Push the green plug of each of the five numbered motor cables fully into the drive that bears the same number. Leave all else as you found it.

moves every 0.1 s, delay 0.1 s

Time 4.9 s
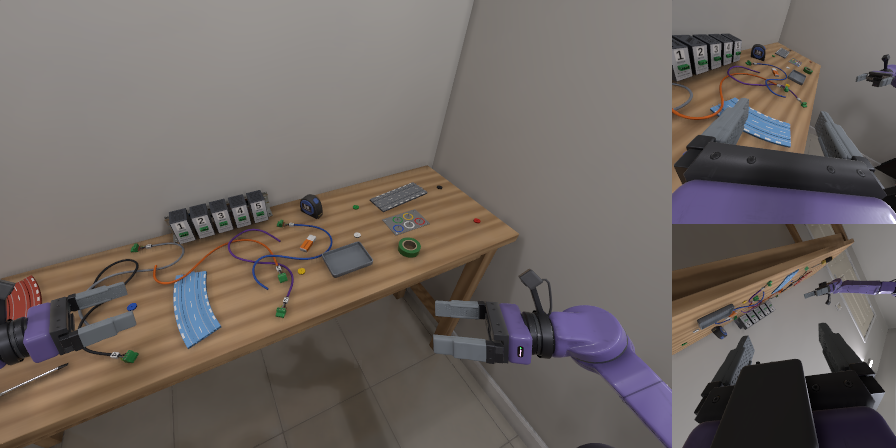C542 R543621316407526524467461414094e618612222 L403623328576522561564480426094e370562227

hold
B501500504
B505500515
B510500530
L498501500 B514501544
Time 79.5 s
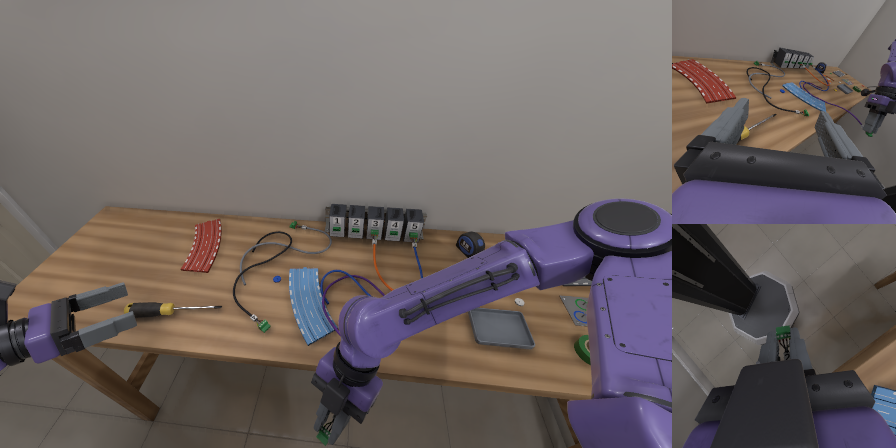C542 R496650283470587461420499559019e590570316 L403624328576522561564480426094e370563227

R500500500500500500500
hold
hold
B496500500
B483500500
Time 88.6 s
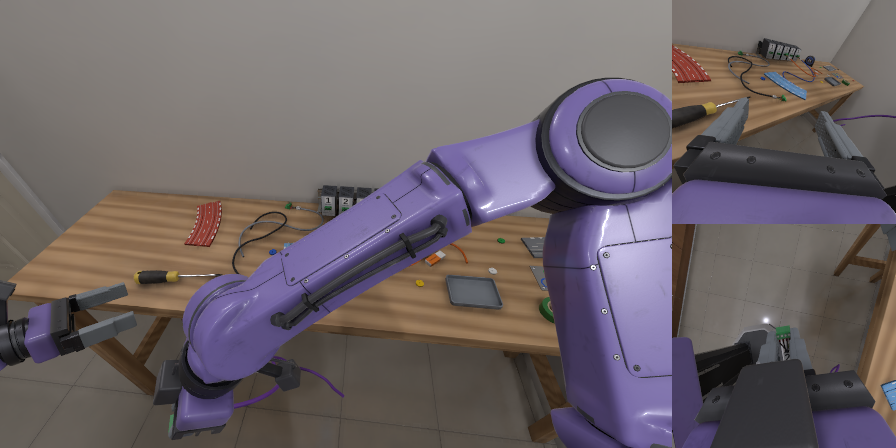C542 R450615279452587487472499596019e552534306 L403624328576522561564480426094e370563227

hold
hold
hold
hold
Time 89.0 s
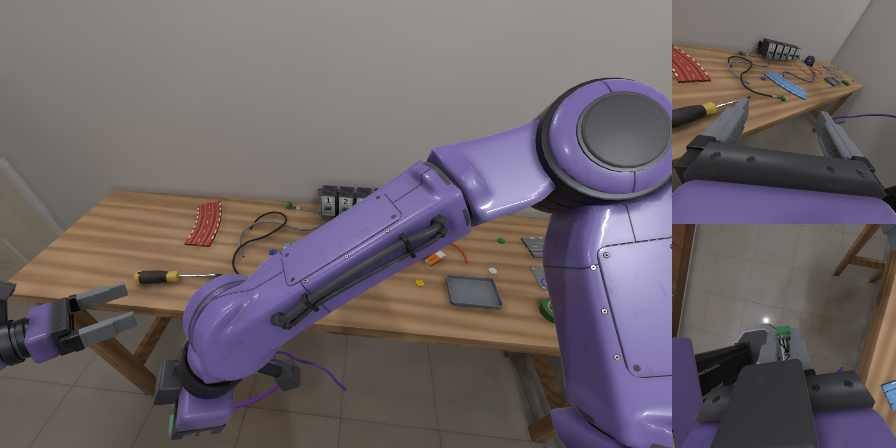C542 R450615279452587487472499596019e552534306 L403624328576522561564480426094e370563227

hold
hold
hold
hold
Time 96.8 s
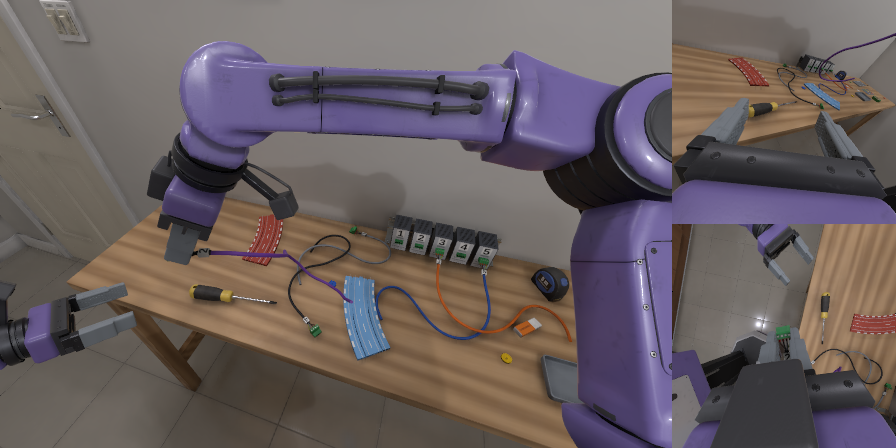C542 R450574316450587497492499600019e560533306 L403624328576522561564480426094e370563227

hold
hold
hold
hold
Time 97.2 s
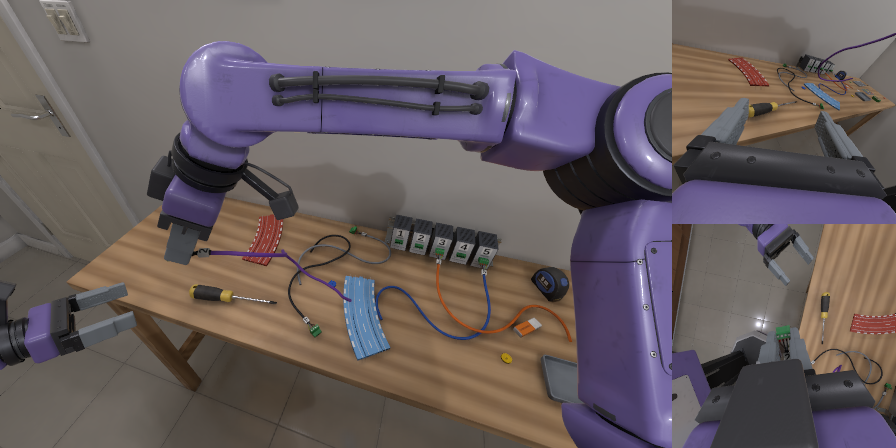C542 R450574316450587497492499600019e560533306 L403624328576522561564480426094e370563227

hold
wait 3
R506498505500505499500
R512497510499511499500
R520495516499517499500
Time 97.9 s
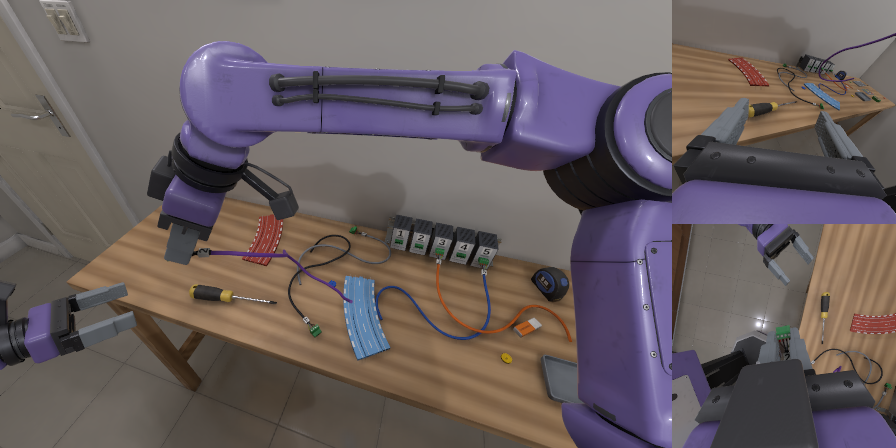C542 R451574316450587499495499600019e561532305 L403624328576522561564480426094e370563227

R525494520499521498500
R527493522499523498500
R528492523498524497500
R528493523498524498500e514490486
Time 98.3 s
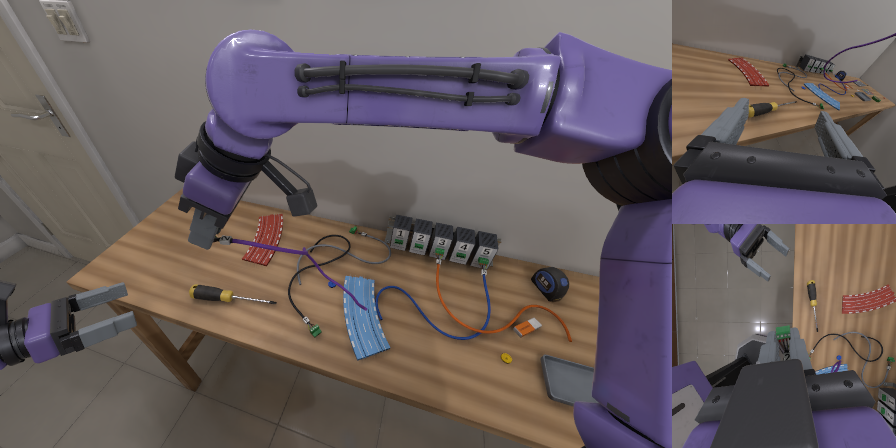C542 R458572323453588509519500598019e567528300 L403624328576522561564480426094e370563227

R528493523498524498500e513491487
R529493523498524498500
R529493523497524498500
R529493523497524498500
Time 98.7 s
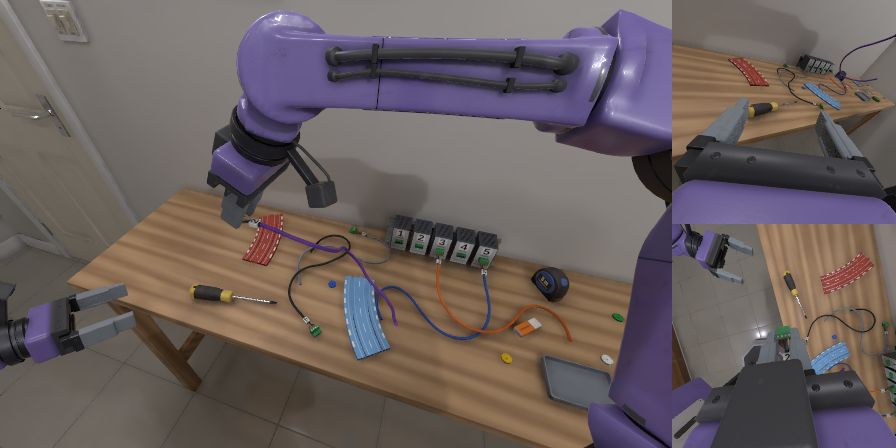C542 R468570331459589519546502589019e571525295 L403624328576522561564480426094e370563227

R528493522498524499500
R528493522498524499500
R529493522498524499500
R529492522497524499500e504494489
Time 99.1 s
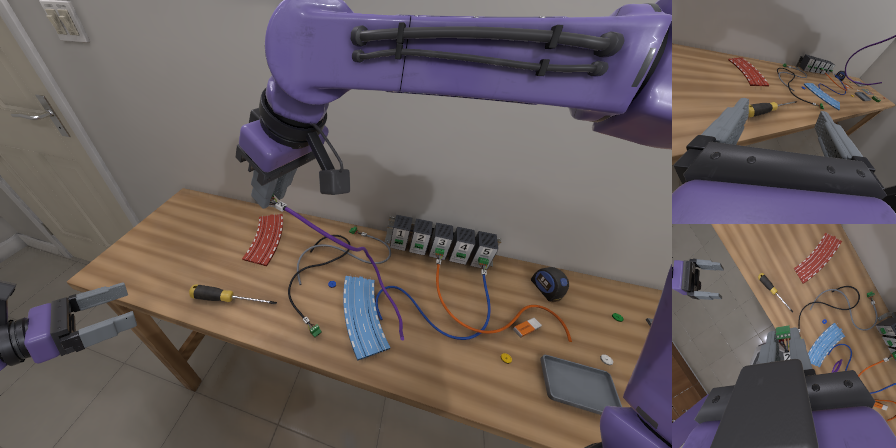C542 R478567339466590527569504572019e574522290 L403624328576522561564480426094e370563227

R529493522497524499500e503495491
R530494522497524500500
R531496522498524500500
R533503522498524500500
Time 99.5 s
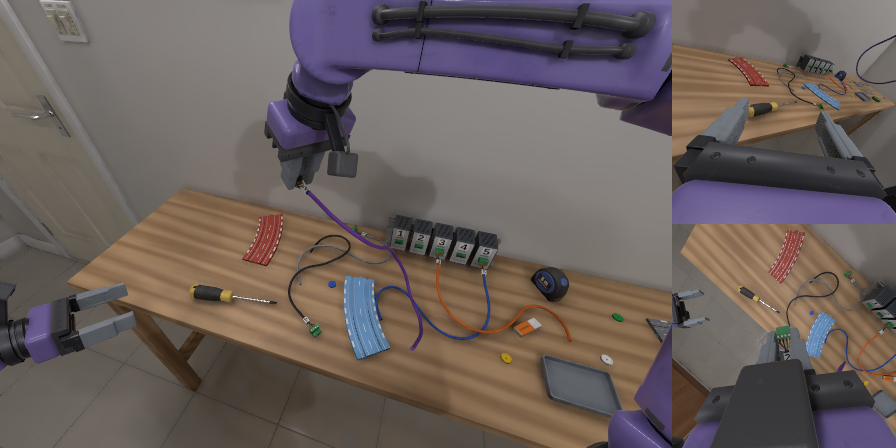C542 R488565346475591532587506550019e575520287 L403624328576522561564480426094e370563227

R536513522499524500500e507499494
R540529521500523499500e516507502
R542542520501520499500e521510505
R542552518502517499500e521511505
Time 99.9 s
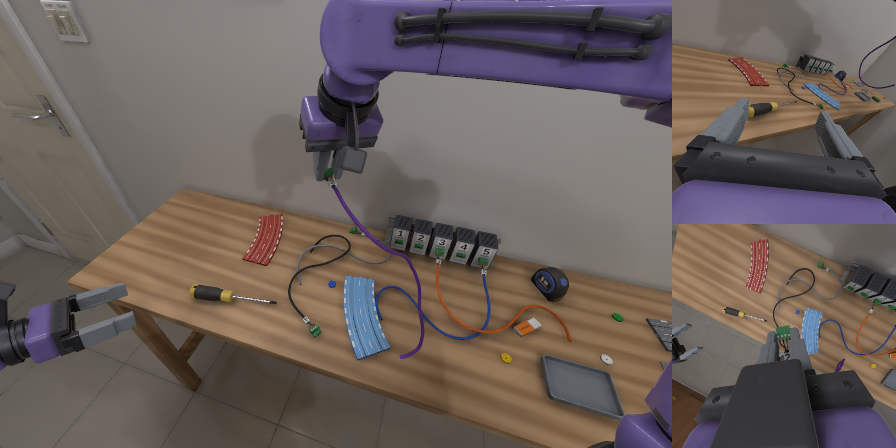C542 R500571354485592537597507524019e580521287 L403624328576522561564480426094e370563227

R541556515502514499500e518509503
R539557513503513498500e514508503
R538557512503512498500
R538558513503512498500
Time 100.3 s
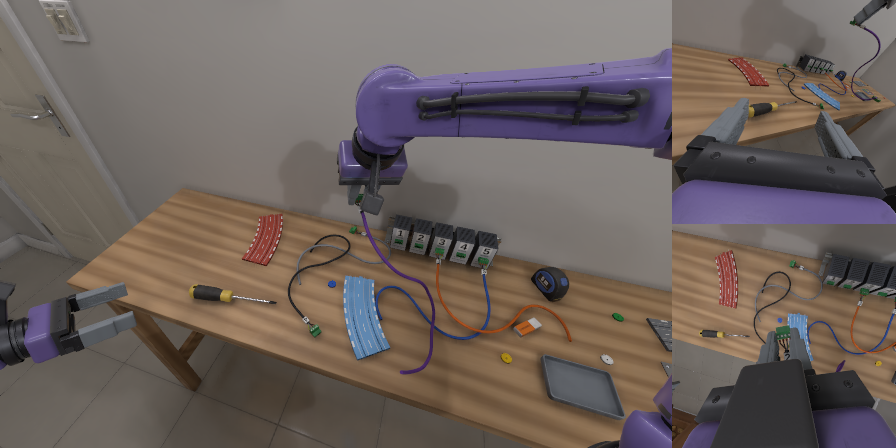C542 R514590359493591542600505507019e585524288 L403623328576522561564480426094e370563227

R538558513502512498500e503506508
R539558513502512498500e500507510
R539558512502512498500e498508513
R539558512503512498500e494509515
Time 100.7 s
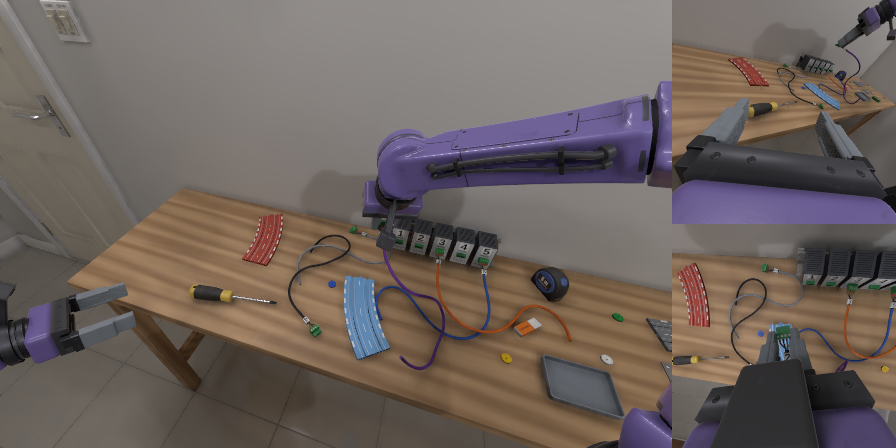C542 R527610364501590545600503492019e585526291 L403624328576522561564480426094e370563227

R539558512503512497500e491510518
R539558513503512497500e488512521
R538557513502512498500e482512522
R534551514502511498500
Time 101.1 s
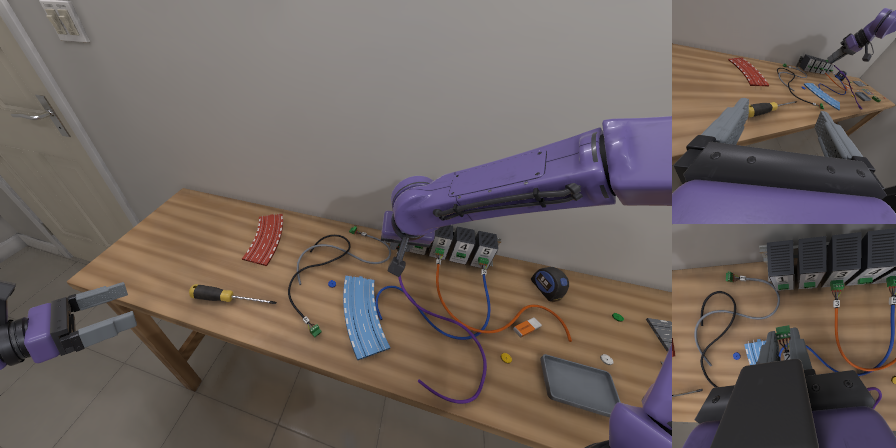C542 R540630368510588547598501478019e582530298 L403623328576522561564480426094e370563227

R530543515502509498500
R521530517
R514518517
R507508514500501500500
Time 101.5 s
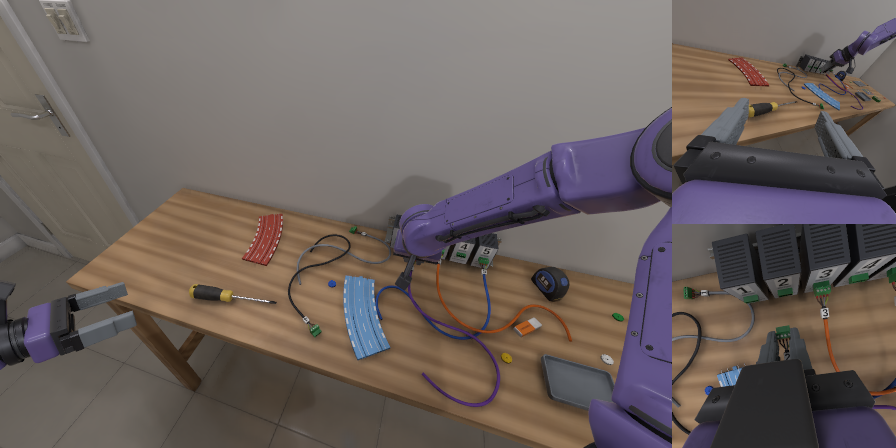C542 R550644373516587547595499469019e577535304 L403623328576522561565480426094e370562227

R504503508
R501501504
hold
hold
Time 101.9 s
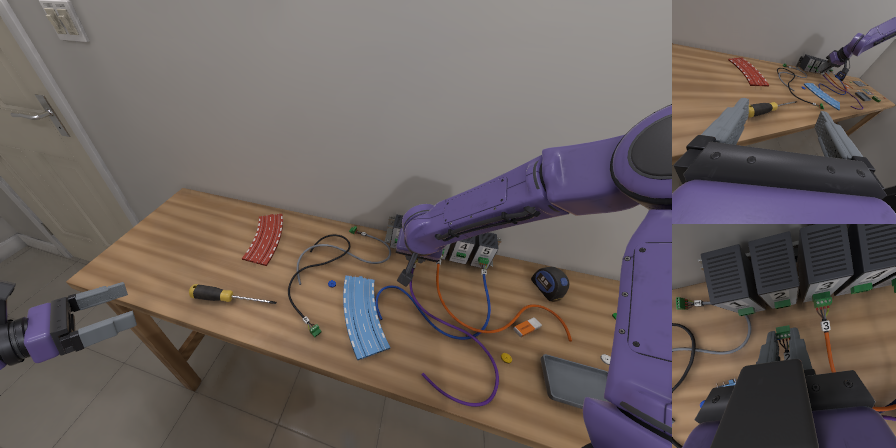C542 R551645376516587546595499468019e577536305 L403623328576522561564480426094e370562227

hold
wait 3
R505499507
R510499513
R511499516
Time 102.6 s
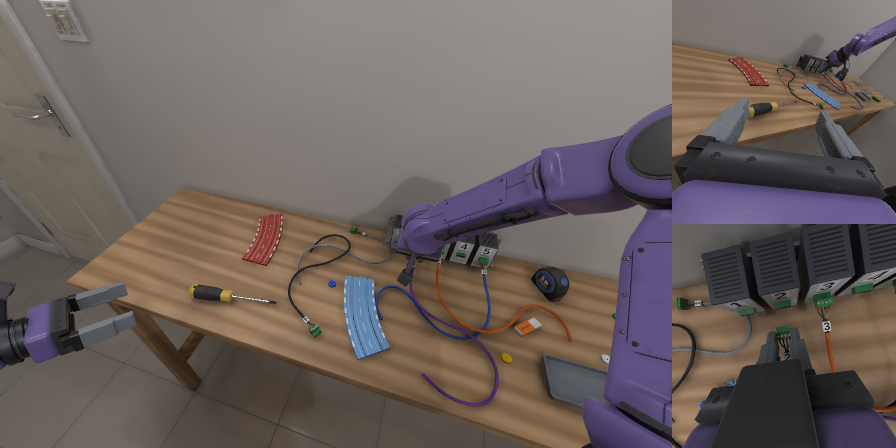C542 R552645378516587546595499468019e578537306 L403623328576522561564480426094e370563227

R508499513
R504499508
hold
hold
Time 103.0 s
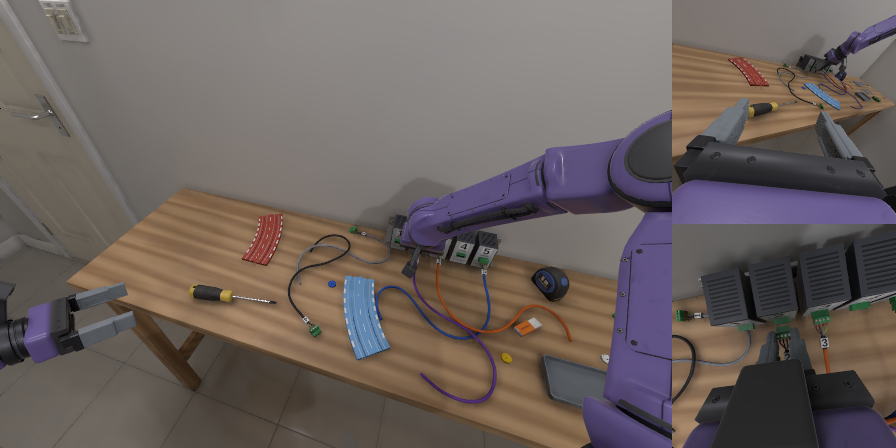C542 R554645382516587546595499468019e579538306 L403623328576522561564480426094e370562227

hold
R501500501
R501501501
R501501502
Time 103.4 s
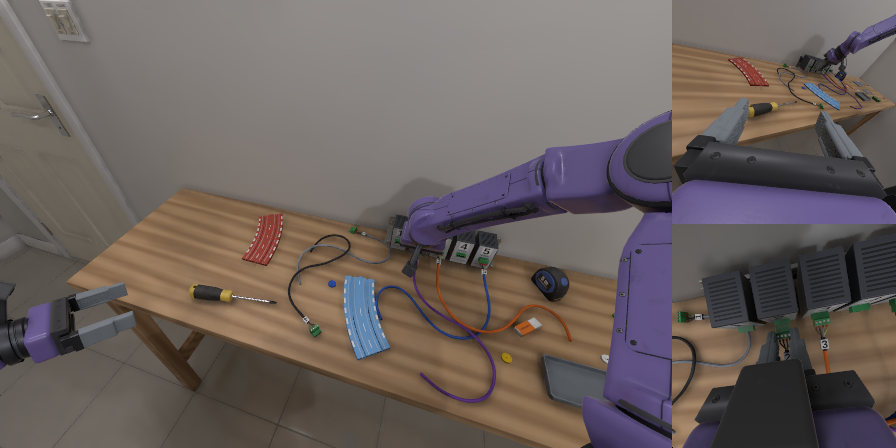C542 R554645382516587546595499468019e579538306 L403623328576522561564480426094e370562227

R501501502
R501501503
R502503504e503505503
R502504506
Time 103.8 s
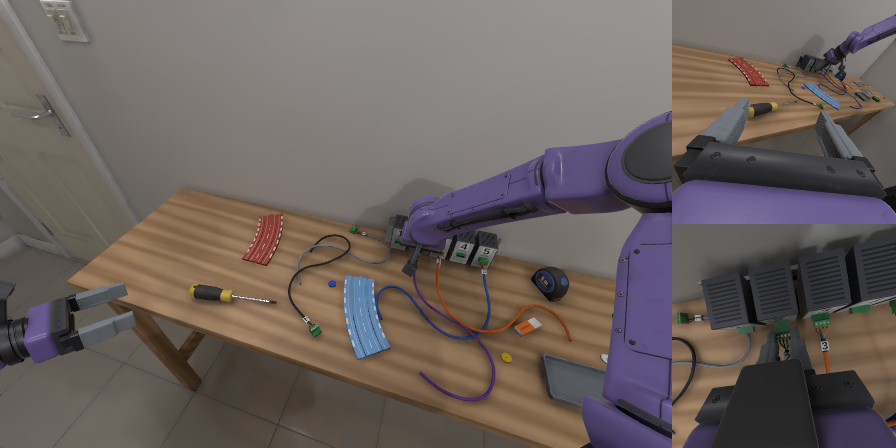C542 R555645383516587546595499468019e579539307 L403623329576522561564481426094e370563227

R503505507
R503506508
R503507509
R503507509
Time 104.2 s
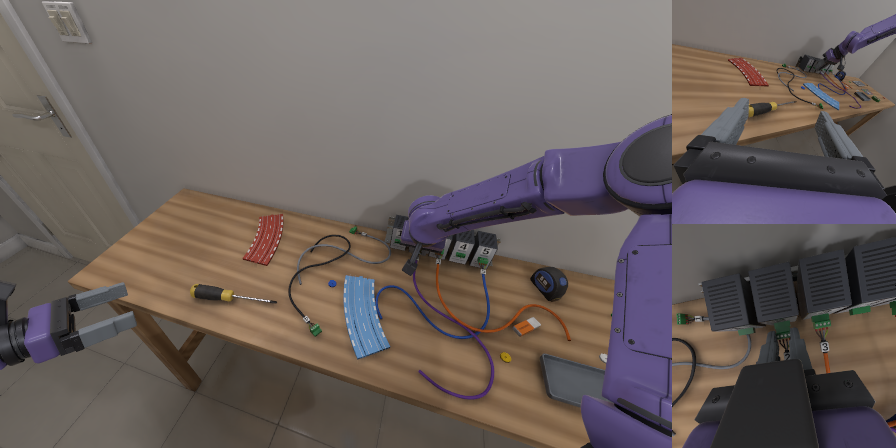C542 R555645384516587546595499468019e580540309 L403623329576522561564481426094e370563229

hold
hold
R502503505
R501500501500500500510
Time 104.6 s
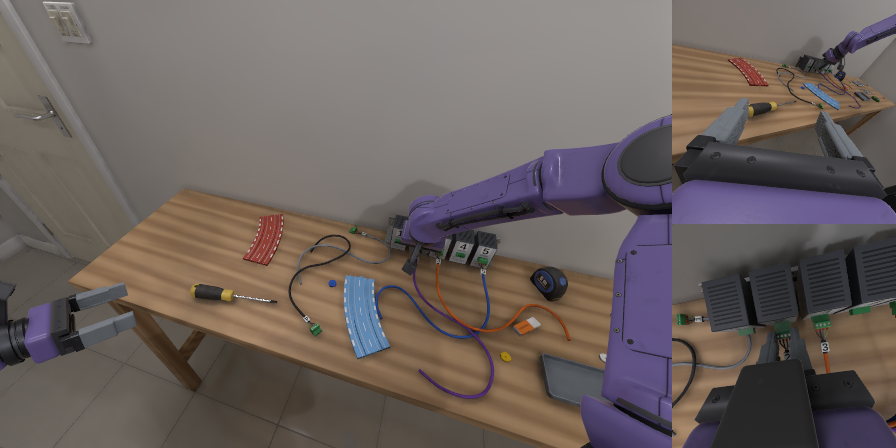C542 R555645384516587546595499468019e580540309 L403623329576522561564481426094e370563229

R500500500500500500506
R499500496499500500500
R497502490494499502500
R495506485489499505500
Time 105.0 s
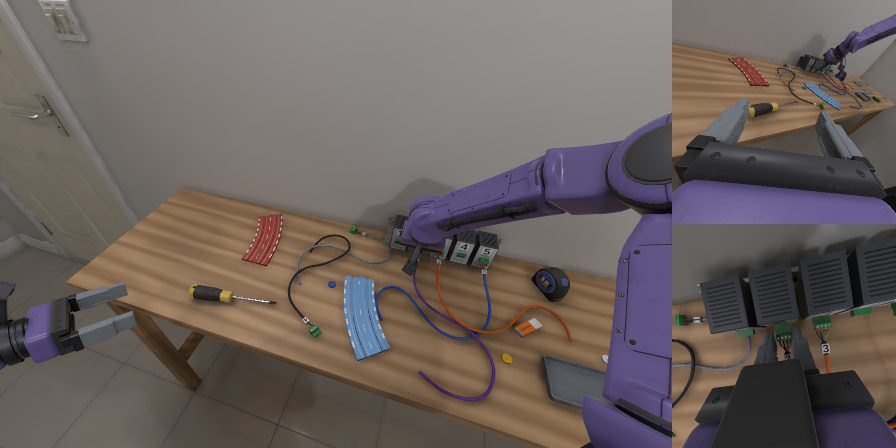C542 R555645382516588544595499468025e580539307 L403623328576522561564480426094e370563227

R496509488489499505500
R498508493
R499504497
hold
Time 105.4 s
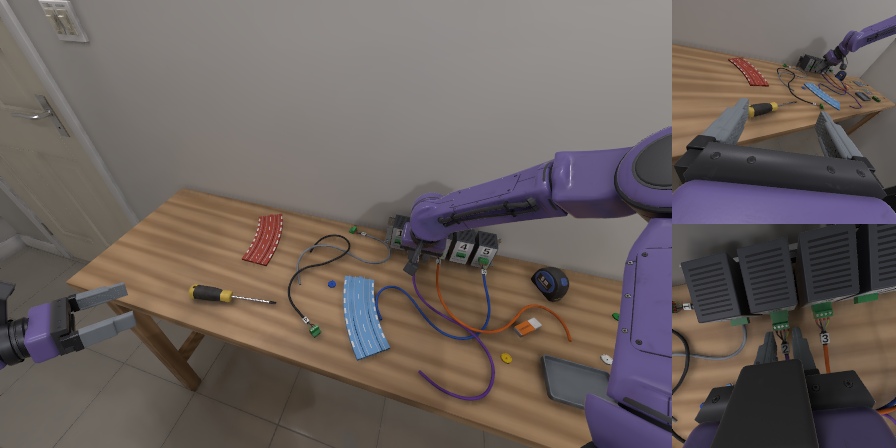C542 R553648379512593536595500469025e583542307 L403623328576522561564480426094e370563227

hold
hold
hold
R500500500500500500489
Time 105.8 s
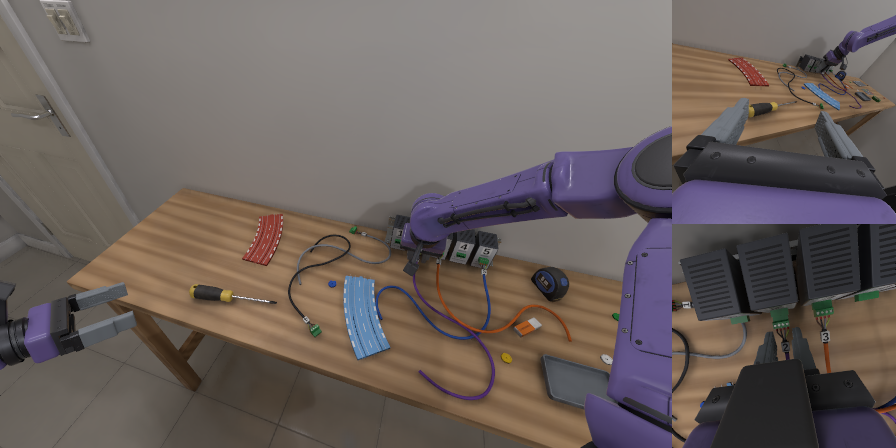C542 R553648379512593536595500469025e583542307 L403623328576522561564480426094e370563227

R500500500
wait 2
R500500500500500500496
R501499503
R502499506
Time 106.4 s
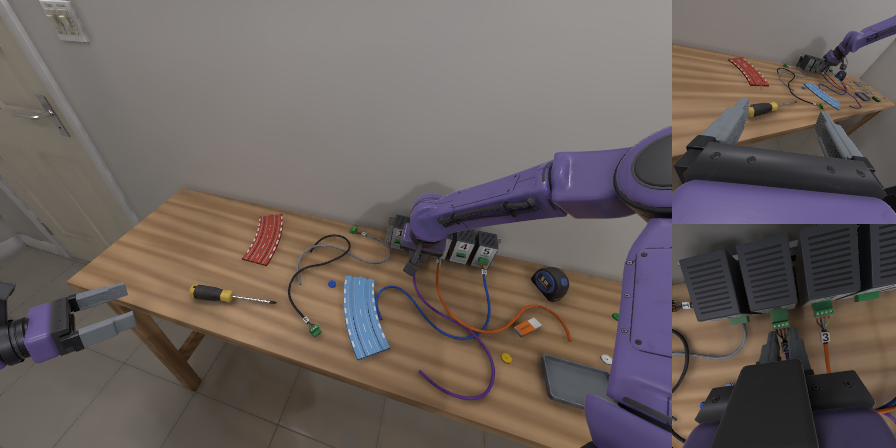C542 R554648379512593536595500469017e583542307 L403623328576522561564480426094e370563227

R503500509501500500500
R504500512
R505501515503500499500
R506503516
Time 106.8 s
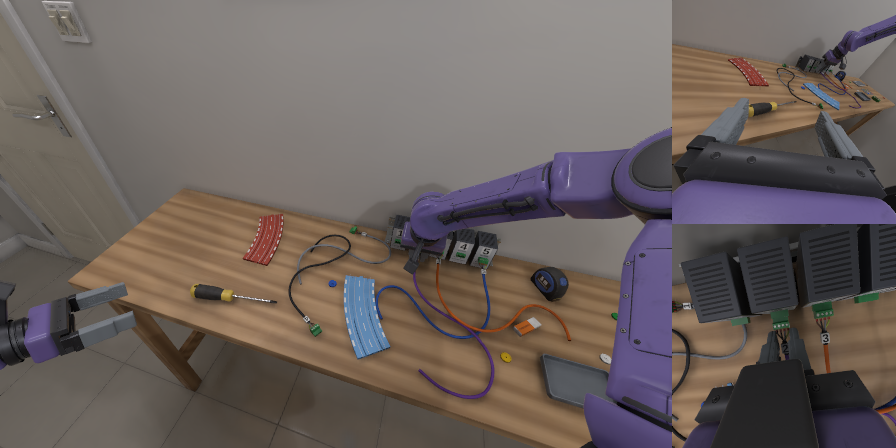C542 R554648381512593535595500469017e584543309 L403623329576522561564481426094e370563228

R506503516503499499505
R506503517
R505503516
hold
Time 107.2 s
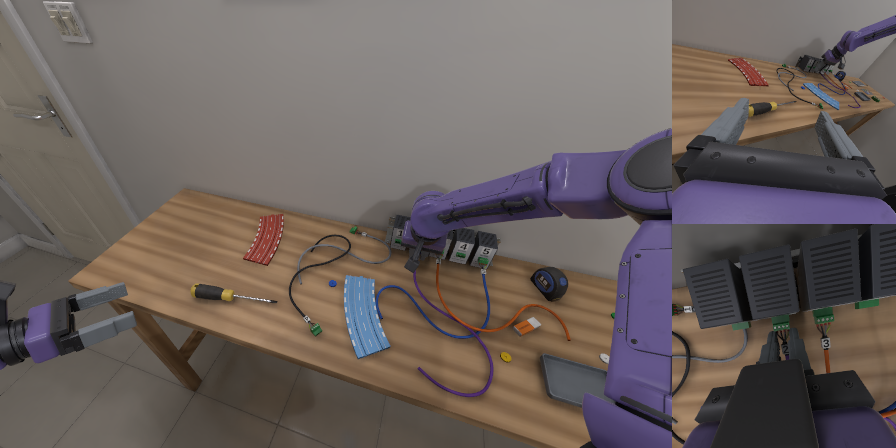C542 R555648382511593536595500470017e584544310 L403623329576522561564481426094e370563229

hold
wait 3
R503502509501500500500
R501501504500500500500e503500499
R500500500
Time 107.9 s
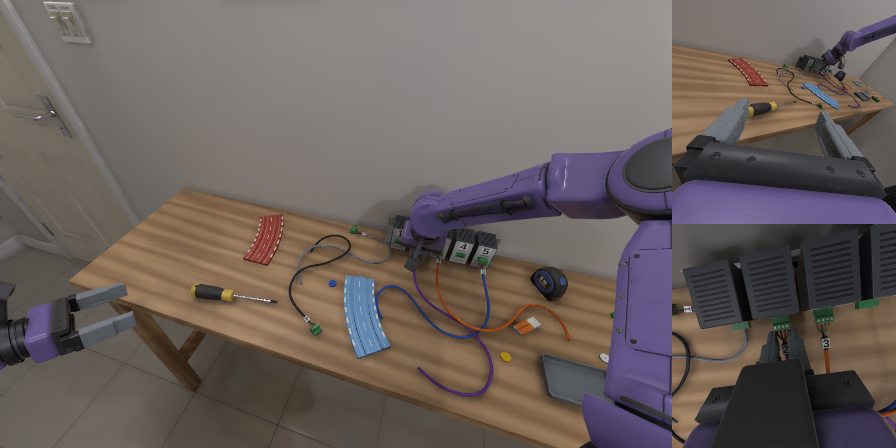C542 R555648382511593535595500470017e584544310 L403623329576522561564481426094e370563229

R500500498
hold
R500500498
R500500499
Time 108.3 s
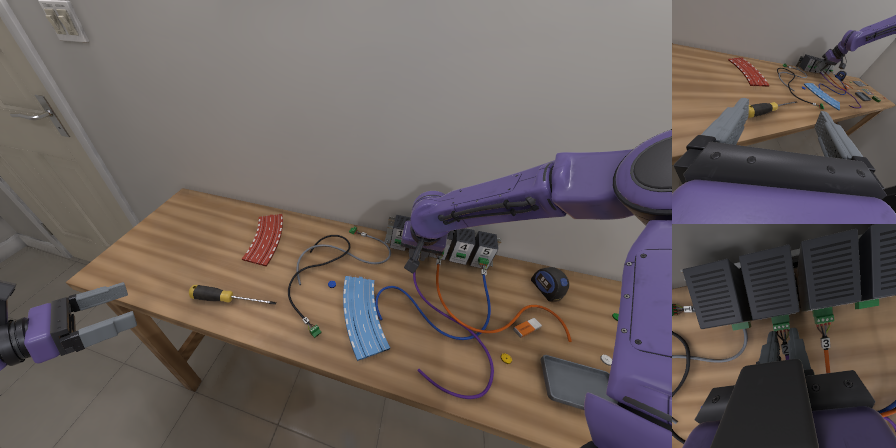C542 R554648381511593536595500470017e584543308 L403624328576522561564480426094e370563227

R500500500500500500510
R500500500500500500509
hold
hold
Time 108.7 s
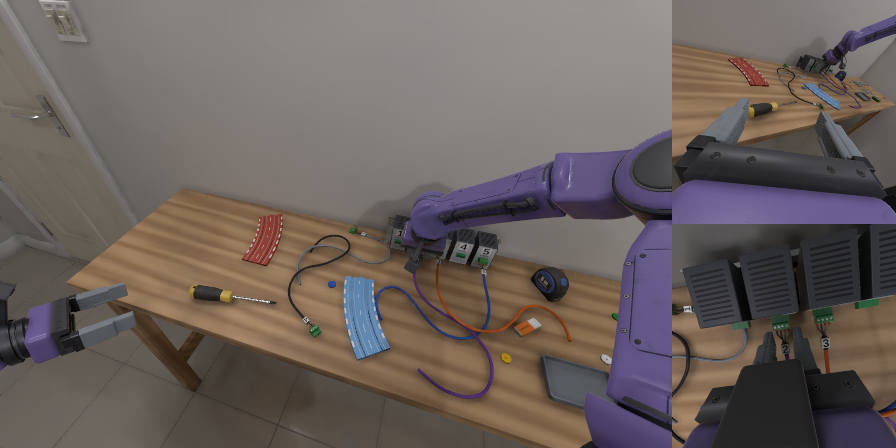C542 R554648381511593536595500470026e584543308 L403624328576522561564480426094e370563227

R500499499500500500506
R499492495
R498483490500500500505
R496477486
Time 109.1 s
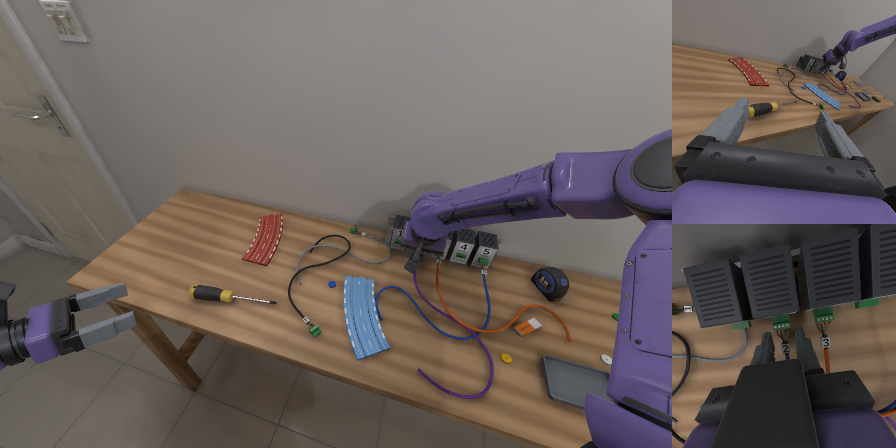C542 R554647380511593536595500470037e584541306 L403624328576522561564480426094e370563227

R495475485500500500503e507486485
R496479487
R497484491
R499491495499500500500
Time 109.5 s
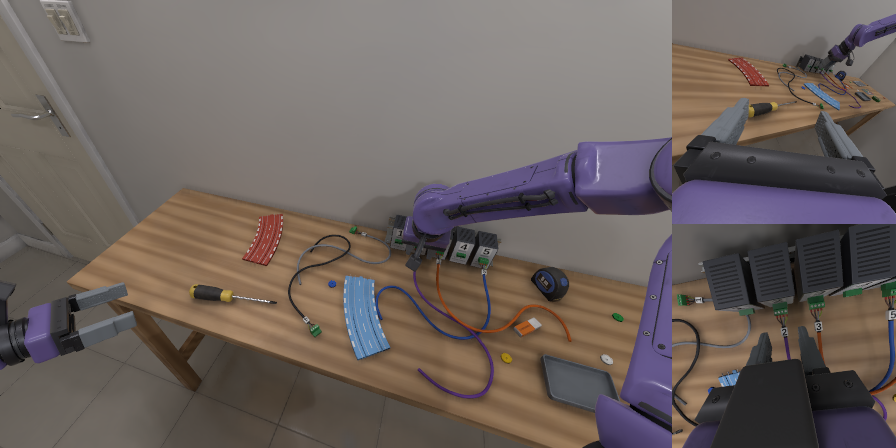C542 R552639375511593536595500470040e587537302 L403623328576522561564480426094e370563227

R499495497
hold
hold
hold
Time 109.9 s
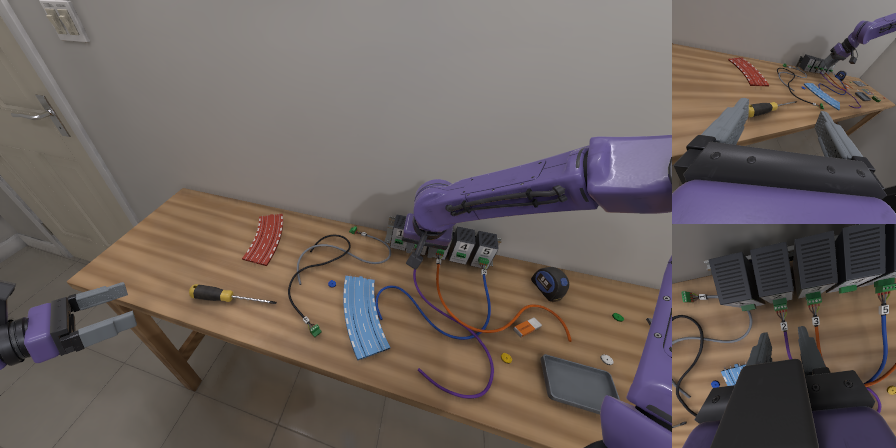C542 R552637374511593535595500470040e587536301 L403623328576522561564480426094e370563227

R497498499500495500500
R493497498500489500500
R488495496501483500500
R486494494501479500500
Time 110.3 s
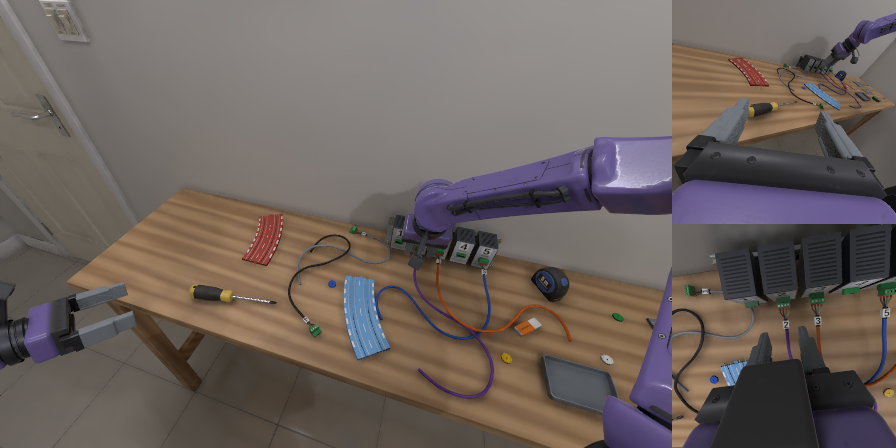C542 R550636374508593536598500480040e589536300 L403623328576522561564480426094e370563227

R484493493501477500500e519507494
R484493493501476500500
R484494494500476499500
R484495494500475499500
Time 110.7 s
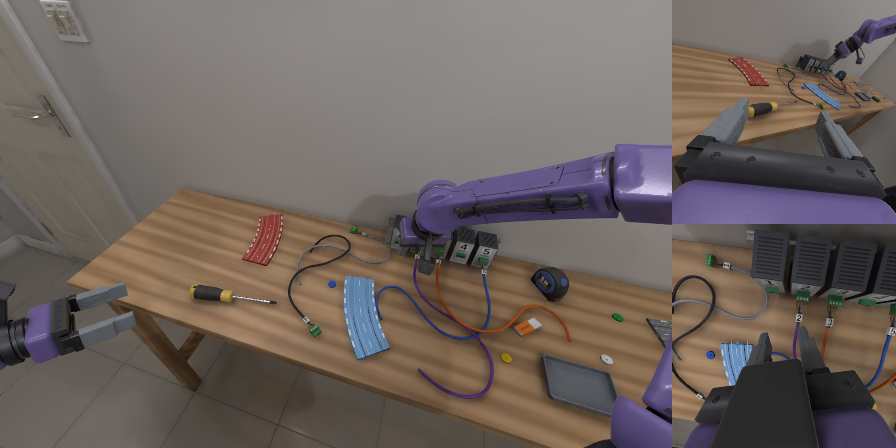C542 R545634371498592538600500507040e595539298 L403624328576522561564480426094e370563227

R485496493499476498500
R485497492498476498500e513512500
R486499492498476496500e509512502
R487500493498476496500
